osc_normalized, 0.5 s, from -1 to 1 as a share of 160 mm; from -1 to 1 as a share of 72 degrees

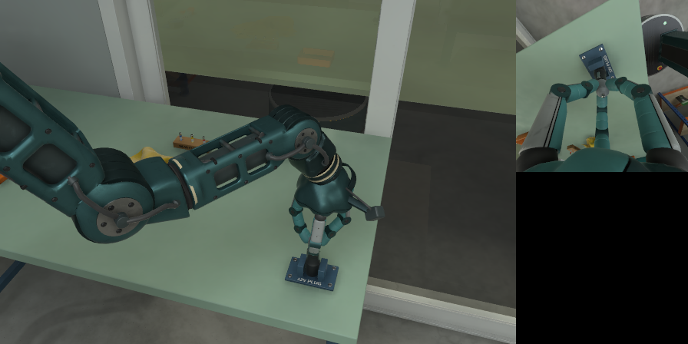R 458 -267 91, -7 7 -100, -68 73 10, 13, tips 0 -14 152, 13 8 152, -13 7 152. Base. Camera -105 -427 708, 71 33 -62, 41 -91 -3

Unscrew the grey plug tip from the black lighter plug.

[0.000, 0.000, 0.000, 0.001, 0.004, -0.008, 0.79, 0.000, -0.198, 0.132, 0.243, 0.137, 0.212, -0.242, 0.138, 0.218, 0.000, 0.000, 0.000]
